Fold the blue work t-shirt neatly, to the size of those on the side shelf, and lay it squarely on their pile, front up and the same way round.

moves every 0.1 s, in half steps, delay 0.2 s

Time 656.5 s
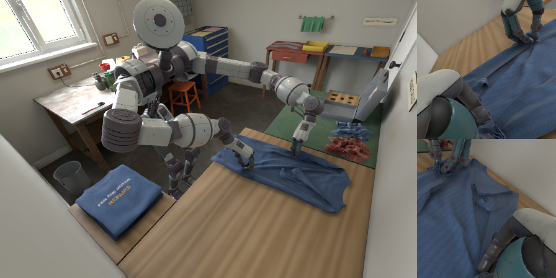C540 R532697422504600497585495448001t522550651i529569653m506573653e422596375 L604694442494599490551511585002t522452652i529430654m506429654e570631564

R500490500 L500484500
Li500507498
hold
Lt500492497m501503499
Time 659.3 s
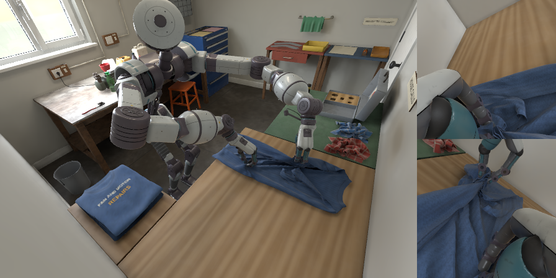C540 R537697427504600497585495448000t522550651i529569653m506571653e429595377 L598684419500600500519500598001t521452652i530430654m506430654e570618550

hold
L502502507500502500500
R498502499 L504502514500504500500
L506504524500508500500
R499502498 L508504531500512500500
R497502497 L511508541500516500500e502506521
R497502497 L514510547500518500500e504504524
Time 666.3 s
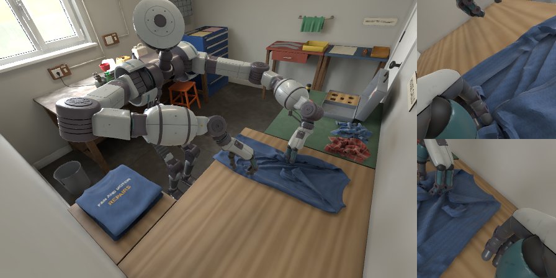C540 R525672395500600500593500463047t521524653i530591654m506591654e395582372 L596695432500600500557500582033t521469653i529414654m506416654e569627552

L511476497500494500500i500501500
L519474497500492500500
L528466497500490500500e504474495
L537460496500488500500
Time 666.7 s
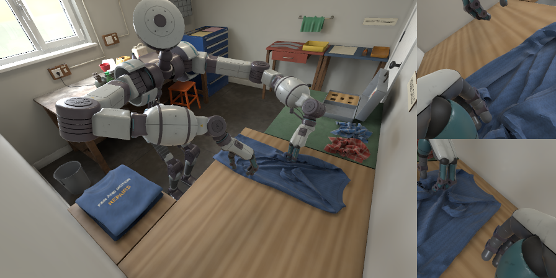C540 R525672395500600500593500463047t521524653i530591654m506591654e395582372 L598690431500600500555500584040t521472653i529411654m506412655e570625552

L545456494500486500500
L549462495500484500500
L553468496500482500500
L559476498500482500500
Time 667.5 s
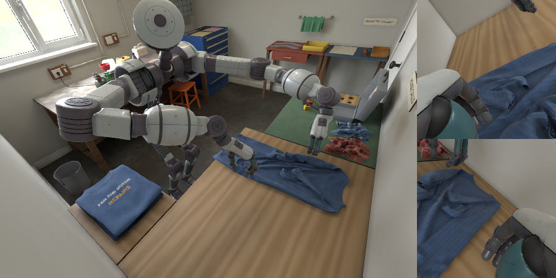C540 R525672395500600500593500463047t521524653i530591654m506591654e395581372 L618677430499600500535500594040t521472653i530412654m506412655e569618546

L552502500501484498500e492494471
L539502501501488498500
L527502499501492498500
L515502500
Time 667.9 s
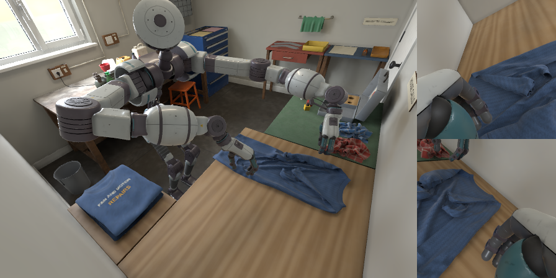C540 R525673395500600500593500463047t521524653i530591654m506591654e395581372 L630677429499600500523500597040t521472653i530412654m506412655e567617538

L504500499499498498500
hold
L502500501
L500500500500500500500
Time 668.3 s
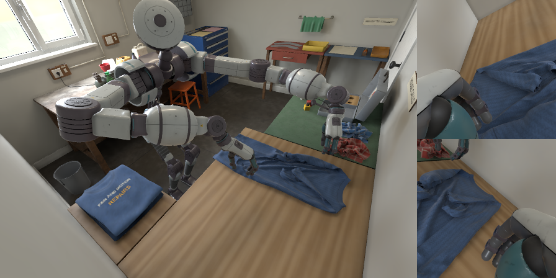C540 R525673395500600500593500463047t521524653i530591654m506591654e395582372 L632678429500600500520500598040t521472653i530412654m506412655e566617536

hold
L498500499 B501500500
L495500503 B503500500
L492500506 B506500500
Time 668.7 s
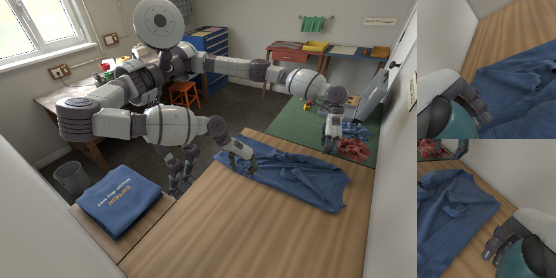C540 R525672395500600500593500463047t521524653i530591654m506591654e395582372 L632678429500600500520500598040t521472653i530412654m506412655e567617536

L489502511 B508500500
L484502512 B510500500
L480502513 B511500500
L479500515 B513500499
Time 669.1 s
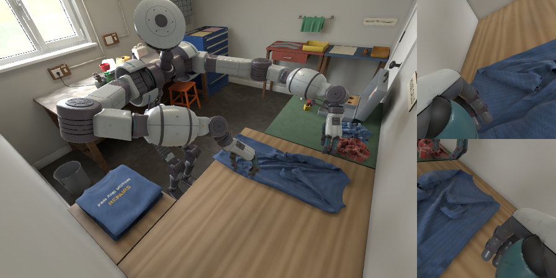C540 R527672394500600500593500463047t521524653i530591654m506591654e396582371 L632678429500600500520500598040t521472653i530412654m506412655e569617539

L476500518 B515500499
L474500520e510496544 B516500500
L474502520e508494546 B516500500
L474502520e507494541 B516500500
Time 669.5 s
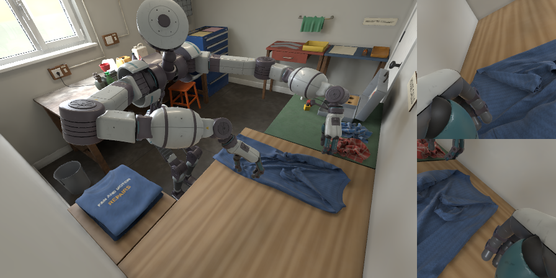C540 R531672390500600500593500463047t521524653i530591654m506591654e400582368 L632677429501600500520500598040t521472653i530412654m506412655e576617544

L474500520 B516500499
L474498520 B516500500
L474500518 B516500500
L477500516 B515500500
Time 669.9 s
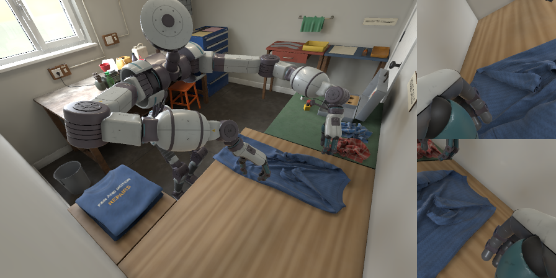C540 R536672386500600500593500463047t521524653i530591654m506591654e406581364 L632678429501600500520500598040t521472653i530412654m506412655e583616549

L477500514 B513500499
L482500514 B511500499
L484498512 B509500500
L487498509 B507500500
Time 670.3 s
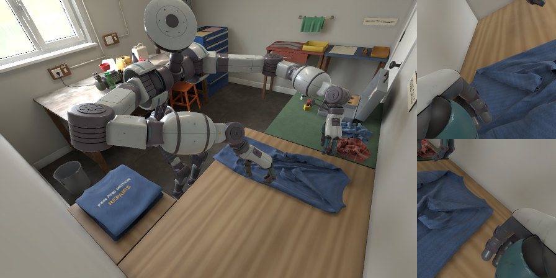C540 R541673382500600500593500462047t521524653i530591654m506591654e411581360 L632678428501600500520500598040t521472653i530412654m506412655e589616553

L492500508 B505500500
hold
L498500501
hold
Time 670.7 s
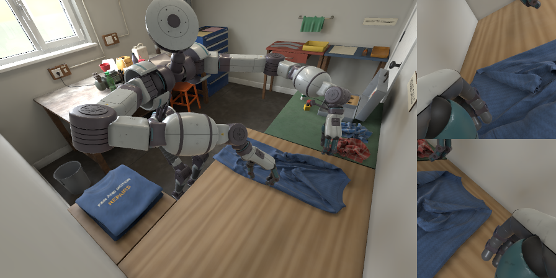C540 R543673381500600500593500462047t521524653i530591654m506591654e413581359 L632678428500600500520500598040t521472653i530412654m506412655e591616554

hold
hold
hold
L508504500
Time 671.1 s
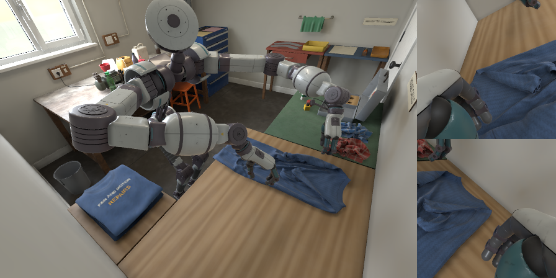C540 R543672381500600500593500462047t521524653i530591654m506591654e413581358 L632678429500600500520500598040t521472653i530412654m506412655e592616554

L515508500500502500500
L523512500502506501500
L531518500502508499500t500499500
L542522499504508499500t500497500i500501500m500501500
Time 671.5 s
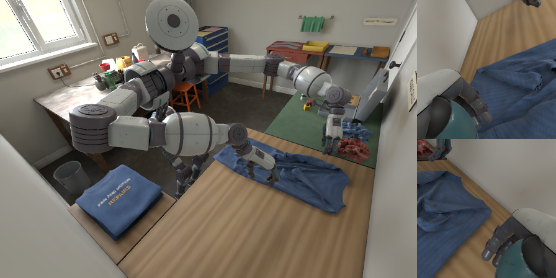C540 R543672381500600500593500462047t521524653i530591654m506591654e413581358 L634679429500600500522500598040t521472653i530412654m506412655e591616553

L544526498504510499500t501494499i500503499m500502499
L544528500505510497500t501500500i500499500m500501500
L539532501505510497500t500501500i500500501
L534534499504508499500t500500501
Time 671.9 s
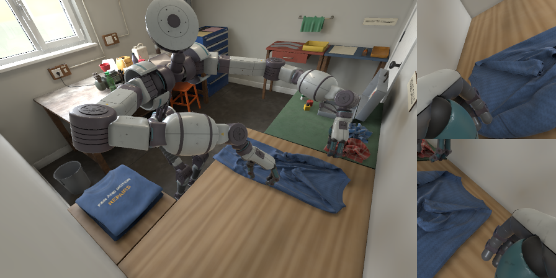C540 R543672381500600500593500462047t521524653i530591654m506591654e413581358 L642683428500600502528498596035t522468653i529414654m506413654e590619544

L527536499502508499500t500495500i500503500m500501500
L520540502503506497500t499500500i500502500
L514540502503504497500i500501500
L504538501t500503500e497510481
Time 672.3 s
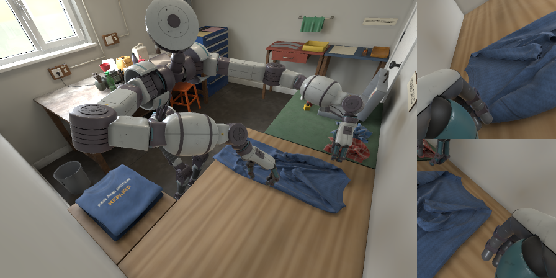C540 R543673381500600500593500462047t521524653i530591654m506591654e413581358 L648691429501600504534496594033t522467653i529414655m506414654e588623533

L499534502
L498524501
L496518501t500499500i500503500m500502500
L499510498500500500500t500498500i500502500m500501500
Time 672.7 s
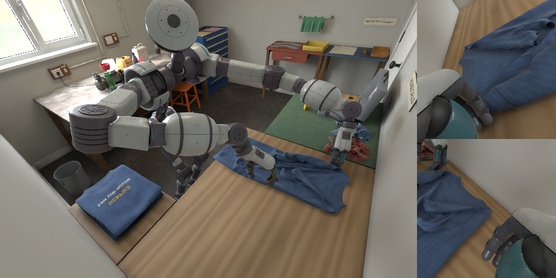C540 R543672381500600500593500462047t521524653i530591654m506591654e413581358 L649698429502600506535494593035t521470653i529414655m506414654e586626529

L497510495t500494499i500504499m500501499
L497510495t501491498i501506498m500503499
L497510495i501504499
L497508495t500493499i500504500
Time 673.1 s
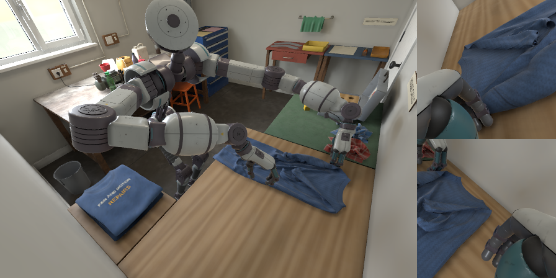C540 R543672381500600500593500462047t521524653i530591654m506591654e413581358 L649699428502600505535495594029t522466653i529418654m506416654e586627529

L497508497t500498500i500501500
L497508497t500497500i500502500m500502500
L495508496t500499500
L495506496t500497499i500502500m500502500
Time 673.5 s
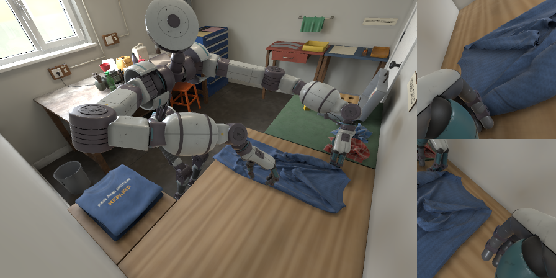C540 R543672381500600500593500462047t521524653i530591654m506591654e413581358 L648699427502600505535495594018t522459651i529423653m506418653e586627528

L496506499t500496499i500502500m500502500
L498506499t500496499
Lt500497500
Lt500500501i500499501m500500501
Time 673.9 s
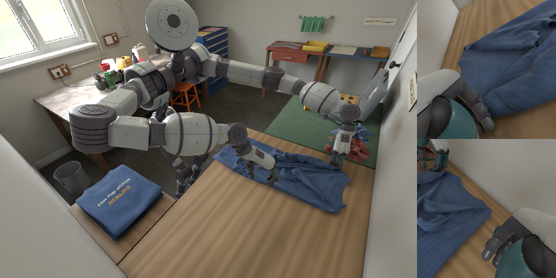C540 R543672381500600500593500462047t521524653i530591654m506591654e413581358 L647699426502600505535495593011t522456651i529427652m506422653e586627528

Lt500499500i500501501m500501501
Lt500498499m500502500
L499506502t500496499i500502500m500502500
Li500502500m500502500
hold
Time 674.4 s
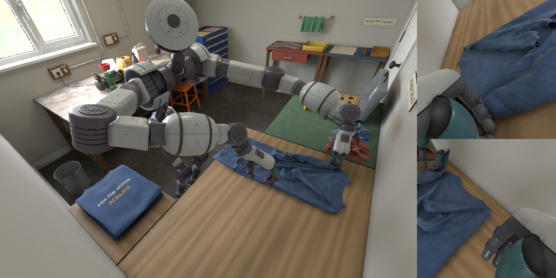C540 R543672381500600500593500462047t521524653i530591654m506591654e413581358 L647699426502600505535495593006t523453650i529429653m506424653e586627528

Lt500498500i500502500m500502500
Lm500502500
Lt500498500i500502500
Li500502500m500502500
Lt500498500i500503500
Lt500498500i500503499m500502500
Lt500497500
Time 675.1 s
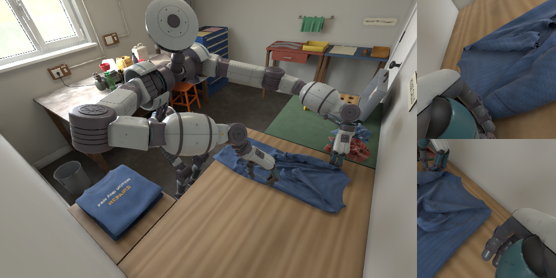C540 R543672381500600500593500462047t521524653i530591654m506591654e413581358 L647699426502600505535495593000t523449650i529432653m506428653e586627528

Li500503499m500502500
Lt500497499i500503499
Lt500497499i500504499
Lt500497499m500501500
hold
Lt500497499
Li500504499m500501500
hold
hold
Lt500496499i500505499
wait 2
Lm500501500
Lt500502501i500501500m500499501
Lt500503501i501500500m500498501
hold
Lt500499500i500501500m499500500
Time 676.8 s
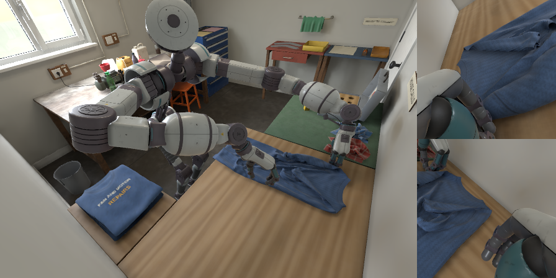C540 R543672381500600500593500462047t521524653i530591654m506591654e413581358 L647699426502600505535495593000t522449651i529433654m506432653e586627528

Lt500494498i500504499m500502499
Lt501492498i499505499m500503499
Lt501493498i500505498
Lt500500501i500501499m500499500
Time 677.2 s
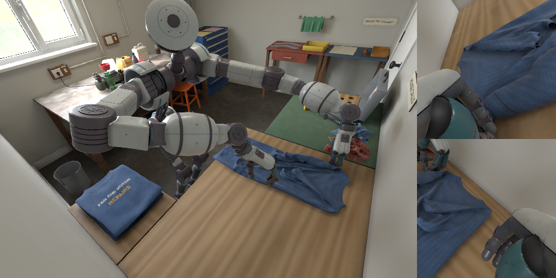C540 R543672381500600500593500462047t521524653i530591654m506591654e413581358 L647699426502600505535495593000t522449652i530434654m506432653e586627528

Lt500502501i501500500m500498501
Li500501500
hold
Lt501496498i499503499m500502499
Lt501491497i499506498m500503499
Lm500503499
Lt501499500i500502500m500500501
L503506503t501502501i501500500m500498501
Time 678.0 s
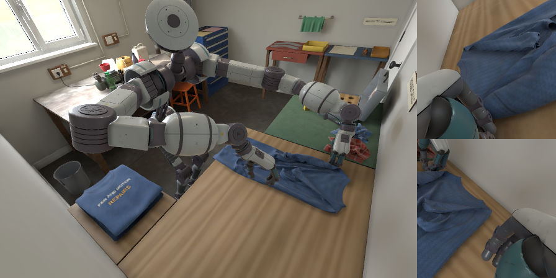C540 R543672381500600500593500462047t521524653i530591654m506591654e413581358 L647699426502600505535495593000t521449652i529434654m506433653e586627528

L503500503i500501500
L503494503i500501500
L505486504t500502500i500499500m500498500
L503476503t500505500i500495500m500496500
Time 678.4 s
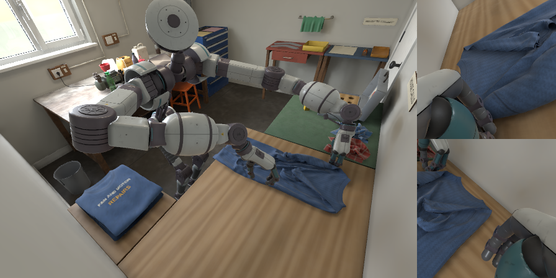C540 R543673381500600500593500462047t521524653i530591654m506591654e413581358 L647699426502600505535494593000t521450653i530434654m506432654e586627528

L500470500t500507501i500492501m500494501
L494468498t500504501i500496501m500497501
L491472495498500501500t500505500i500495500m500496500
L486476492t500503500i500498500m500498500
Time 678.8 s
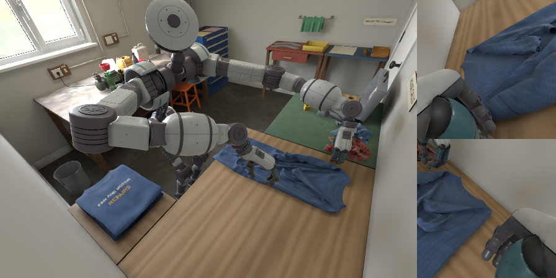C540 R543672381500600500593500462047t521524653i530591654m506591654e413581358 L648694426502600505535494593008t521456653i530428655m506427654e586625529

L480480488495500503500t500506500i500494500m500495500e506488516
L477484485495500503500t500502500i500498500m500499500
L473488484495500503500t500504500i500496500m500496500
L470494481495500503500t500502500i500498500m500498500
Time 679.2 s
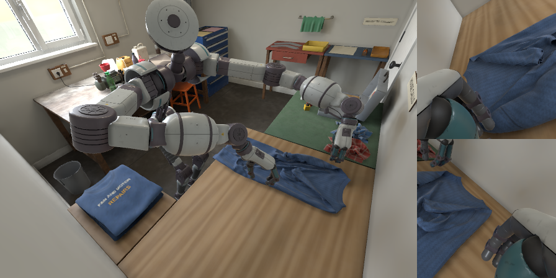C540 R543673381500600500593500462047t521524653i530591654m506591654e413581358 L644689424501600503535497594017t521461653i530423655m506423655e587623532

L469500483t500505500i500495500m500495500
L471506484t501502500i500498500m500498500
L471510484501500498500t501505500i500496500m500495500
L473518484502500499500t500502500i500498500m500498500
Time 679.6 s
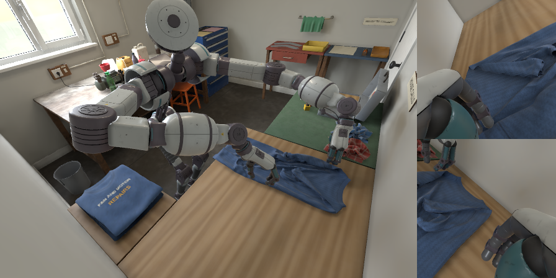C540 R543672381500600500593500462047t521524653i530591654m506591654e413581358 L638688421500600501535499594024t521464653i530419655m506420654e588623535

L477522485504500499500t500505500i500495500m500495500
L482526489504500499500m500497500
L490530493
L495530496502500499500e496506491
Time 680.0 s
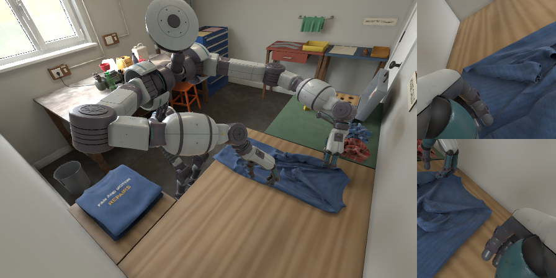C540 R543672381500600500593500462047t521524653i530591654m506591654e413581358 L633692418501600503535497594033t521468653i530415655m506415655e588624535

L498526499e498504493
L500518500
L499518502
L501508498t500499500i500501500
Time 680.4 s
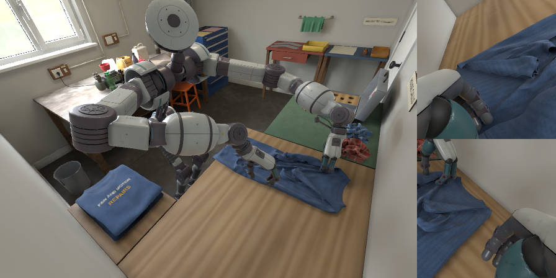C540 R543672381500600500593500462047t521524653i530591654m506591654e413581359 L632697417502600504535495594036t521470653i530414655m506414655e587625533

L501506496t500494499i500503499m500502499
L500506494t501490498i500506499m500503499
L498506493t501488497i500507498m500504499
L500504494500500500500t501491498i500505499
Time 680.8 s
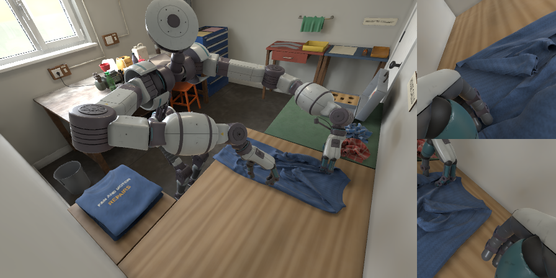C540 R543672381500600500593500462047t521524653i530591654m506591654e413581358 L632699417502600504535496594031t521467653i530416654m506415654e587626532

L499504496i500504499m500502500
hold
L501502496t500497500i500502500m500501500
L501502496i500502500m500501500
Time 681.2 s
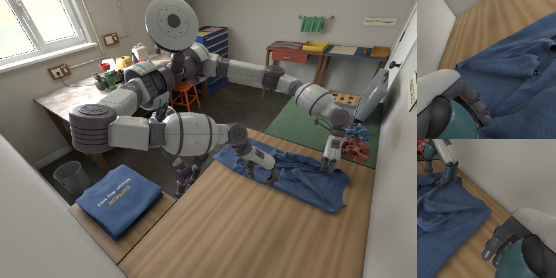C540 R543672381500600500593500462047t521524653i530591654m506591654e413581358 L631699416502600504535496594016t523458651i530422653m506419653e587627531

L499504496t500497500i500502500m500501500
Lt500497499i500503500m500502500
L501504498t500497499
Lt500497499
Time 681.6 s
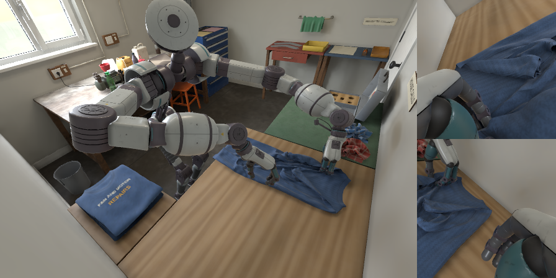C540 R543672381500600500593500462047t521524653i530591654m506591654e413581358 L631699415502600504535496594013t522456651i530424653m506421653e586627530

Lt500497500i500502500m500501500
Lm500501500
Lt500497500
Lt500496499i500503499m500502500
hold
Lm500502500
hold
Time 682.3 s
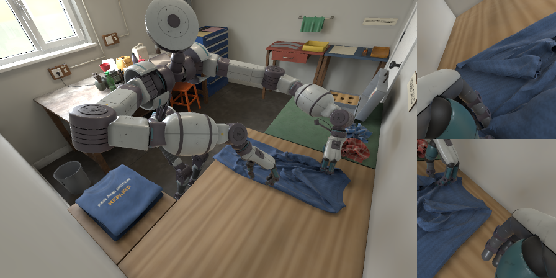C540 R543672381500600500593500462047t521524653i530591654m506591654e413581358 L631699415502600504535496594008t522454651i530426653m506424653e586627530

hold
Lt500496499
L500502500
Lm500501500
L500500500i499503500
L500498500
L500496500m500501500
L500494500t500496499i500503499
L502490501i500503499m500501500
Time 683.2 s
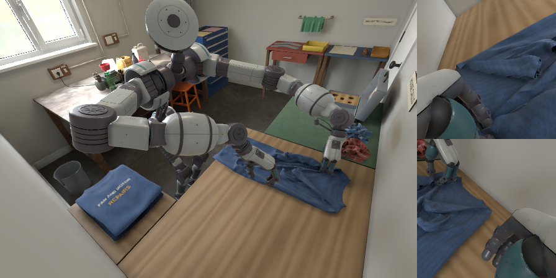C540 R543672381500600500593500462047t521524653i530591654m506591654e413581358 L631699415502600504535496594006t522452651i529427653m506425653e586627530

L502486501
L500482500i500503499m500501500
L500482500
L500486500
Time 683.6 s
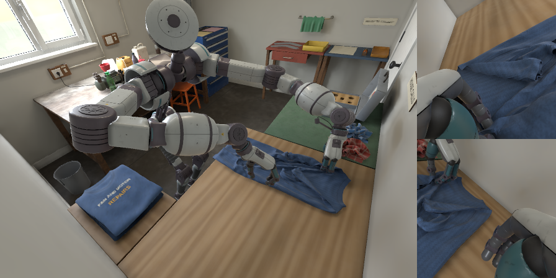C540 R543672381500600500593500462047t521524653i530591654m506591654e413581358 L631696415502600504535496594004t522452651i529428653m506426653e587626531

L500492500
hold
hold
hold
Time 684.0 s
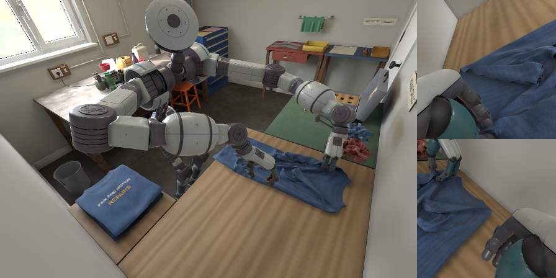C540 R543672381500600500593500462047t521524653i530591654m506591654e413581358 L631694415502600504535496594004t522452651i529428653m506426653e587625531

L503500497
L507500496498498501500
L510502493
L515502492498496501500t500496499
L516502486496496501500
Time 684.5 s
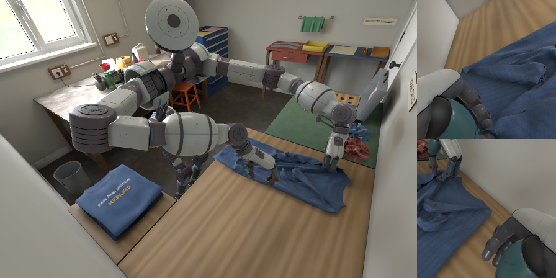C540 R543672381500600500593500462047t521524653i530591654m506591654e413581358 L632694414501600503534497594004t522452651i529428653m506426653e587625530

L520504487496494501500m500501499
L520510487496492499500i500504499e497498482
L518512488498492499500e495500482
L513512489498494499500m500501500
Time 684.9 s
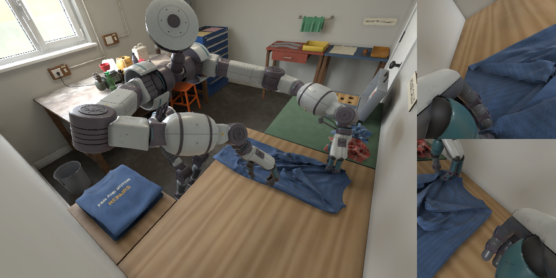C540 R543672381500600500593500462047t521524653i530591654m506591654e413581358 L636695411500600501531499595003t522451651i529428653m506427653e585626527

L510516493500494500500
L510512494501494498500
L507510496m500501500
L503508497t501500500i500501500m500499501
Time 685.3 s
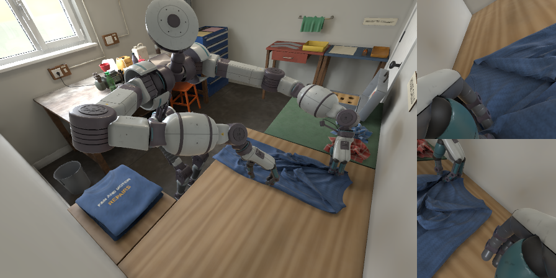C540 R543672381500600500593500462047t521524653i530591654m506591654e413581358 L638697409500600500526500596003t522451651i530428653m506427653e584627523

Lt500505502i500498501m500497501
Lt499513502i500492501m500493501
L500500500t499509502i500495501m500497501
L500496500t499510501i500493501m500496501
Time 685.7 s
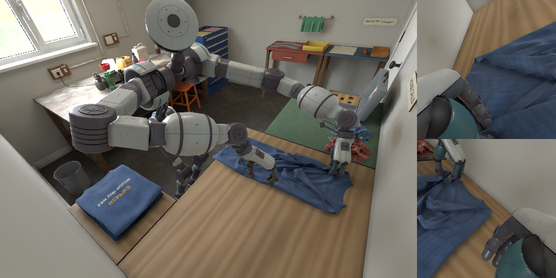C540 R543672381500600500593500462047t521524653i530591654m506591654e413581358 L639698409500600500526500597008t522454652i530427654m506425654e584628522

L500492500t500504501m500499501
L500482500t500505500i500494500m500495500
L500472500t500506500i500494500m500493500
L499462502t500508500i500492500m500490500
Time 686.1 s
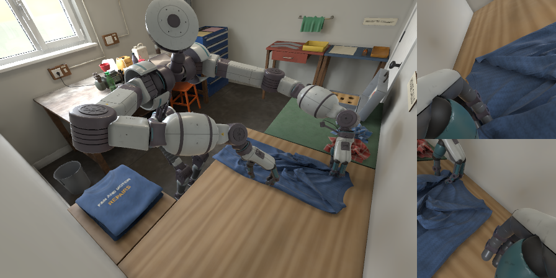C540 R543672381500600500593500462047t521524653i530591654m506591654e413581358 L639697409501600500526500597025t521465654i530419655m506421655e584627522

L498462506i500495500m500493500
L500474506
hold
hold
